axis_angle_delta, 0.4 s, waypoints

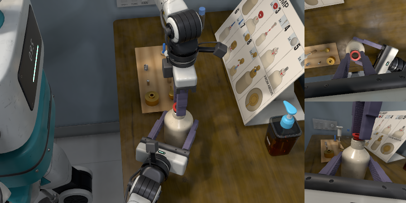R 455 86 71, 45 87 -17, 89 -46 -1, 79. L 450 75 154, 0 0 -100, 0 -100 0, 34. Base. Camera 326 -552 926, 5 64 -76, 99 -11 -2

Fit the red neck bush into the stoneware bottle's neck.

right position: 0.0 0.0 0.0; rotation: -0.97 0.22 -0.01 0.3; gripper: 7.3
left position: 0.0 0.0 -0.6; rotation: 0.23 -0.47 -0.85 0.1; gripper: 4.6
base: 0.0 0.0 0.0
